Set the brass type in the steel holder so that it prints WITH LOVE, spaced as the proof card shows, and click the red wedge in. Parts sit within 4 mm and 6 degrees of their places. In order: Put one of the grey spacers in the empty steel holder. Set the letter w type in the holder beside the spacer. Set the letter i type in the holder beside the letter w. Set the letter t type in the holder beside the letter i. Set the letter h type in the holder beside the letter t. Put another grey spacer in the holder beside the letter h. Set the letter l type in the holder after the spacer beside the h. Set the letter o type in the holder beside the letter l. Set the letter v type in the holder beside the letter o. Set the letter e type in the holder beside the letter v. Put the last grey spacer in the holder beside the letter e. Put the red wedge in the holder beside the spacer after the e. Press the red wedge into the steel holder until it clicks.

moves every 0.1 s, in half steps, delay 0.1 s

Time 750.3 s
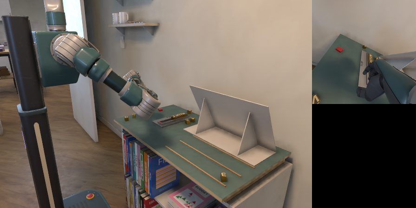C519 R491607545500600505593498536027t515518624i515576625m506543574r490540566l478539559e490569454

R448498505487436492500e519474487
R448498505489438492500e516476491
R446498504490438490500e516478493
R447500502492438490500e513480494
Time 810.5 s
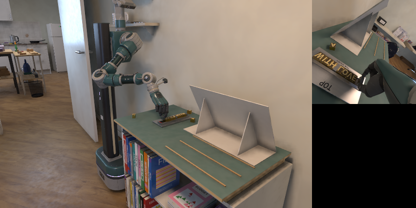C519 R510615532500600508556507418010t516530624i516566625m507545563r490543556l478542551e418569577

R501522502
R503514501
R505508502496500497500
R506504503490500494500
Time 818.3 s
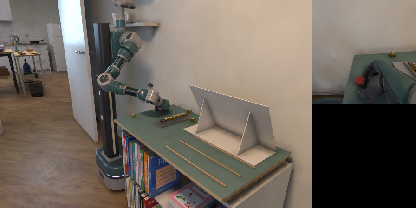C519 R509625588479575563595500531026t514519624i514577626m507543574r490541566l478539559e424576579

Rt499503500i501495500
Rt501505500i501493500
Ri501493500
Rt501505500i501493500
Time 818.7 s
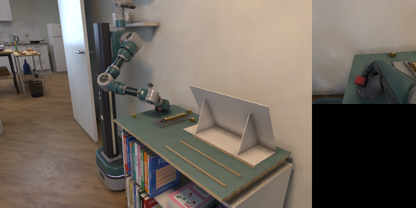C519 R509625588479575562595500531022t515521624i515573626m507543574r490541566l478539559e424575579

Rt500504500i500493500
Rt500504500i500493500
Rt499505500i500493500
Rt500505500i501493500
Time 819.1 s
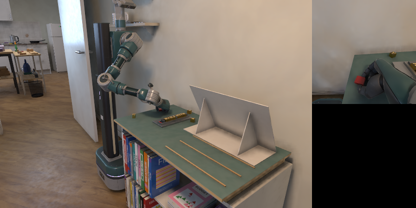C519 R509625588479575562595500531013t515526625i515565626m507543574r490541566l478539559e424575579

Rt500501499i501497499
Rt500505499i501493498
Rt500509498i501490497m500500497r500500497l501500497
Rt500507498i500494498
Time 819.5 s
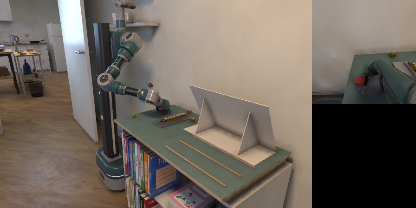C519 R509625588479575562595500531011t515526625i516562626m507543574r490541566l478539559e424576579

R501498502m500500497r500500497
R501482502m500500497r500500497l500501498
R500464500497502499500t501506499
R498450485489510497500
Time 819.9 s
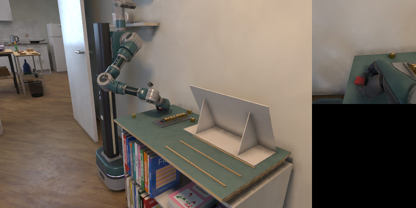C519 R510623587480576562595500531011t515527624i515562626m507543569r491541561l479540556e424575579

R496444468476520495500m500501498r499501498l500501499
R496452452466530492500
R495466446457536492500
R496478445453540494500
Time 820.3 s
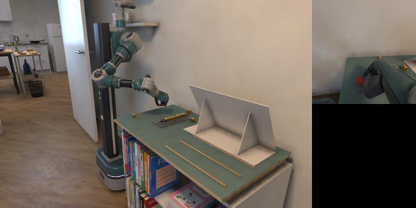C519 R509613579492587548599501515011t515527624i515562626m507544567r490541560l478541554e416570580

R498484448452540500500t501507498i501493498l501500499e456462511
R500488452451540502500t501508498i501492498m500500499r500501499e461442488
R500490454450540505500t501510498i502491498m500500497r500501498l500500498e472444479
R501490456450540510500i502490497r500501498e493472483
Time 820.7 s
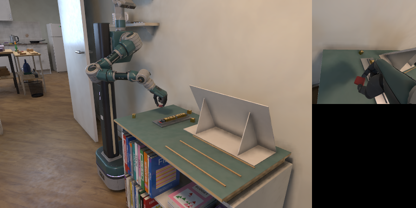C519 R509610566501599515599501485011t516527624i515562626m507544567r490542559l479541554e406561582

R505490456451540511500t501511497i502489496m500500497r500501498l500501498
R506492453452540516500t501512497i501488496e540570519
R506496453454542521500r500501499e558580513
R507496450456542525500
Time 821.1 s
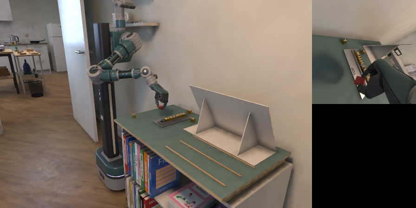C519 R509608554491598481590500457011t516527624i515561625m507545563r490543557l478542551e408564583

R507496448458542528500
R507498443460542531500
R508502441461540533500
R508508441469536534500
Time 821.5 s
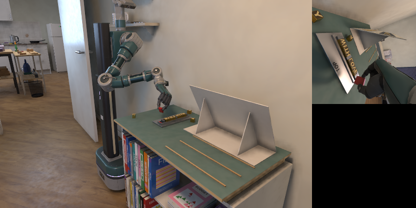C519 R509607541463584461573500432011t516527624i515561625m507545563r490543556l478542551e425576579

R506514446474532531500
R504520466481524524500
R502524487488514516500
R500516500495506507500t501510498i502490498r500500499
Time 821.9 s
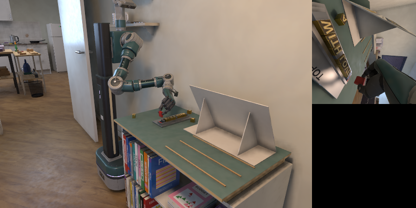C519 R509610531440568458558501418011t516527624i515561625m507545563r490543556l478542551e441579573

R501506502t500506499i501494499
Rt500505499i501495498m499500501r500499501l501499501
Rm499500502r500499502l501499502
Rm500500503r500499502
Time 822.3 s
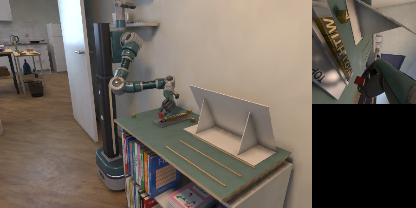C519 R509611531438566458556501417011t516527624i516562626m506544564r490542557l479541552e443580573

Rr500500502
hold
hold
R500502500507502501500
R500506500517502497500
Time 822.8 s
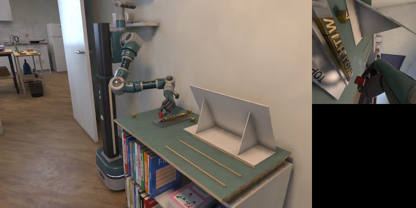C519 R509611531438567459556501417011t516527624i516562625m507544566r490542559l479541553e443580573

R502508499521502497500
R502510499520500498500
R503514498514500501500
R503518501511500503500e510500494
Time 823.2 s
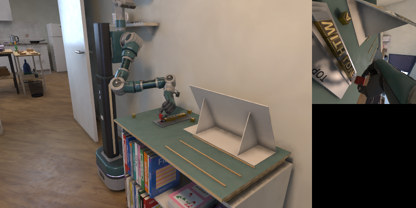C519 R510614531438572469556512418011t516527624i516562625m507544566r490542559l479541553e444581573

R504516503
R505510504
R505506502
R504506500
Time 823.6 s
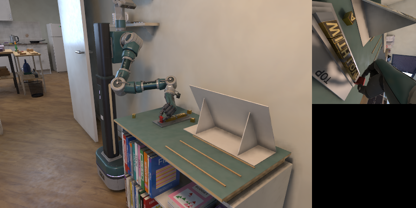C519 R511617531437573472555516418011t516527624i516562625m507544566r490542559l479541553e445581573

R502506499494500497500
R501504502486500492500
R496502505482500489500
R495504507485500490500t502507499i500494499m500500501l500500501
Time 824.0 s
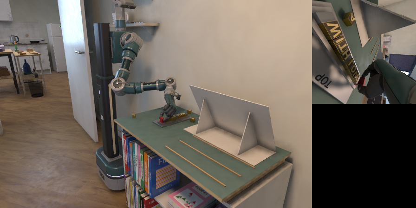C519 R511618531440573467556509417012t515527624i516562625m507544566r490542559l479541553e445582574

R495506507489500492500t502506499i500495499
hold
R499500503496500497500
R499500503r500499500
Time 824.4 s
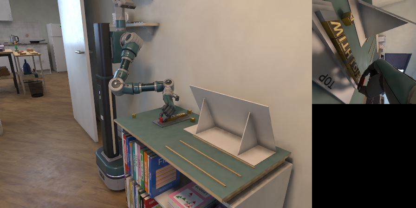C519 R510619531443573463556501417011t516527624i515562625m507544567r490542559l478541554e442582576

R499500503500500500500
hold
Rt501504499i501496499
Rt500502500i500499500
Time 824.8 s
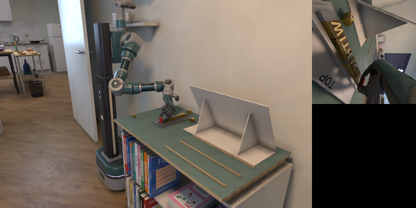C519 R510619531443573462556500417011t516527624i515562625m507544567r490541559l478541554e441582576

Rt500499500i500501500
Rt500499500i500501500
Rt500498500i500502500
Rt500497500i499502500
Rt500495500i499507500m500500501r500500501l500500501
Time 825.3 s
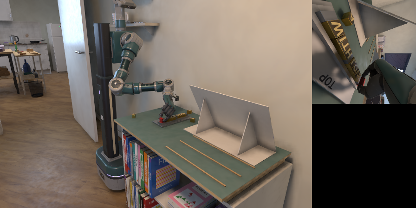C519 R510619531443573462556500417014t516525625i515564626m507544567r490541559l478541554e441582576

Ri500507500m500500502r500499503l500500502
Rt500498500r500499505
Rm499500502l500500502
Rm499499505
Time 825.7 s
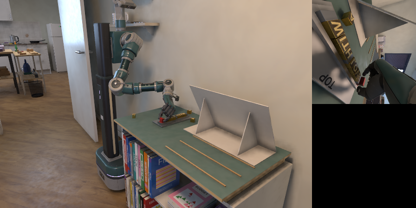C519 R510619531443573462556500417022t515521624i515571626m507544569r490540562l478541556e441582576

Rt500501500m500499504r500500502l500500502
R499498503m500499503
R497492502m500500502l500499501
R494484501l501498502
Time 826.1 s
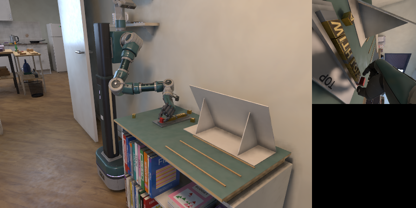C519 R510619531443573462556500417021t515522624i515572626m506543573r490540566l478541558e441582576

R496478500
R496478505
R486484524
R474494540
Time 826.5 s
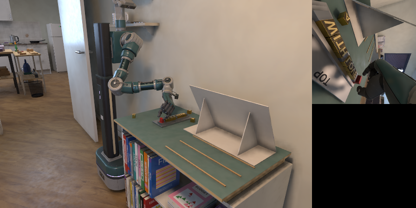C519 R509615532444574462556500417021t515522624i515572626m506543574r490540566l479539560e440582576

R479498532e483498507
hold
hold
hold
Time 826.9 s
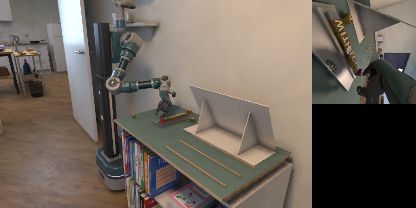C519 R506614537444573462556500417021t515522624i515572626m506543574r490540566l479539560e437581578

hold
hold
R500502504
R500508504
R500512504
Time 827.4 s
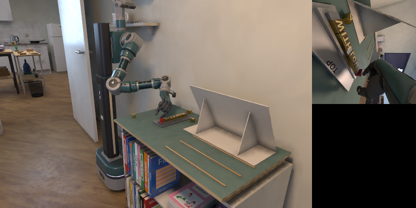C519 R506615537443573462556500417021t515522624i515572626m506543574r490540566l479539560e437581578

R502516503
R502520503
R503524505
hold
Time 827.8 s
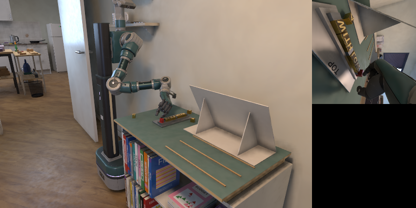C519 R506616537444573461555498417021t515522624i514571625m506543574r490540566l479539560e437582578

R501524506
R500522504i502501500
R497520504
R497512502
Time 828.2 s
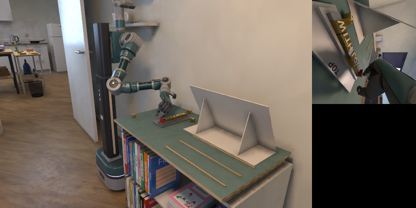C519 R506616537444573460555497417021t515522624i514571625m506543574r490540566l479539560e438582578

R497502502i502501501
R497496502
R499490498i502501501
R512492480i502501501
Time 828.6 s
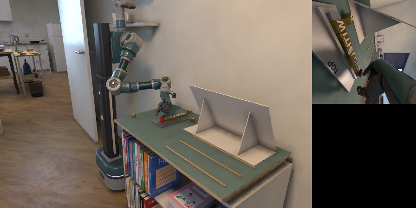C519 R506615537444573462556500417021t515522624i515572625m506543574r490540566l479539560e437582578

R525498463i500501500
R521512472i499499500
R507522492
R499524503
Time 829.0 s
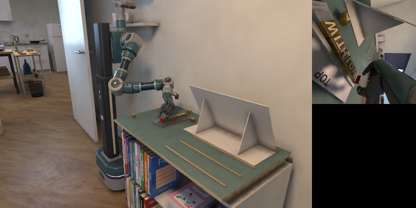C519 R510617531443573463556501417021t515522624i516572626m506543574r490540566l479539560e441582576

R499520503e502500499
hold
hold
R499500503
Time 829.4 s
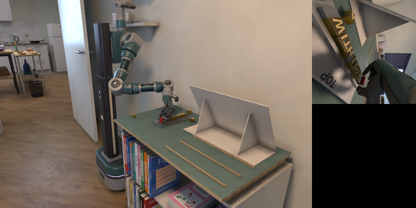C519 R509620531443573462556501417021t515522624i516572626m506543574r490540566l479539560e441582576

hold
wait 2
Rt500505500i500494500
hold
Rt500505500i500493500
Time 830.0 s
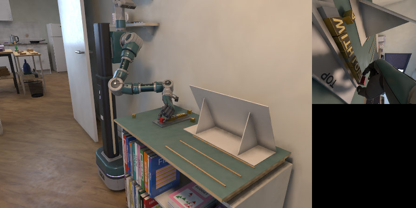C519 R509620531443573462556500417019t515523625i516571626m506543574r490540566l479539560e440582576

Rt500505500i500493500
Rt499504500i500493500
Rt500505500i500498499
Rt500503499i501493498m500500499r500500499l500500499
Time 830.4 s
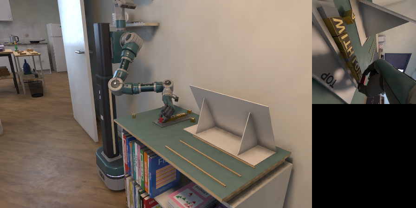C519 R509620531444573462556500417011t515528625i515564627m506543574r490540566l479539560e440582576

Rm500500497r500500498l500500498
Rr500500497l500500498
Rt500503499m500500497l500501498
hold
Rm500500498r500501498l500501498
R499498503
R499496503
R501492502
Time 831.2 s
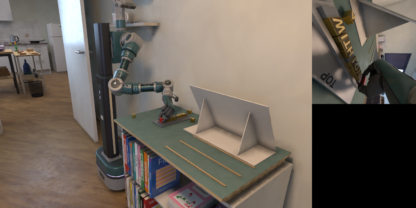C519 R509620531444573462556500417011t515528624i516564626m506544570r490541562l478540556e440582576

R501490502
R499490503
hold
hold
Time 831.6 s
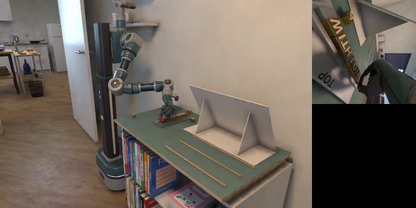C519 R509619531444573462556500417011t516528624i516564626m506544570r490541561l478540556e440582576

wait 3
Rt500502499i500497499
Rt500499500i500499500
Ri500501500
Rt500498500i500502500
Rt500497500i500502500
Rt500497500i500503500
R501500502t500492500i500509499m500500502r500500502l500500501
Rt500488500i500513499l500500502
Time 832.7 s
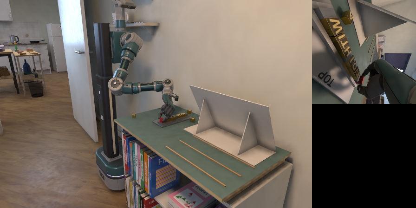C519 R509619531443573462556500417015t515525624i516567626m506544569r490541561l478540556e440582576

Rt499488500i499512499m500500502
Rt499494500m500500503r500500502l500500502
Rt500498500
Rr500500502
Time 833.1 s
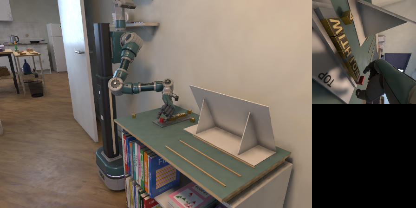C519 R509619531443573462556500417034t515513624i515581625m506543572r490541564l478540558e440582576

Rr500499501l500499501
R501498502l501499501
R501490502
R499476503
R495456498501500497500
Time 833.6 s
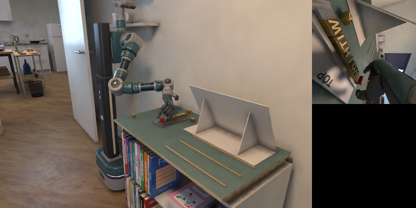C519 R510618531444573462556500417035t515513624i515581625m506543574r491540566l479539559e441582576

R487436493503500496500
R472428483507500492500
R457428472510500485500e453474494
R442432462512500480500e439470502
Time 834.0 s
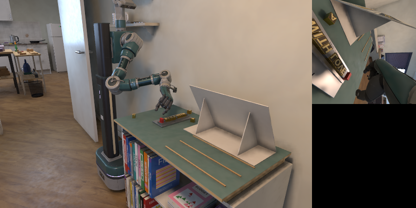C519 R506605529448578465556501417035t515513624i515581625m506543574r491540566l479539559e437579574

R435436458515500478500
R437442457514500480500
R443446461511500482500
R453458469507500487500
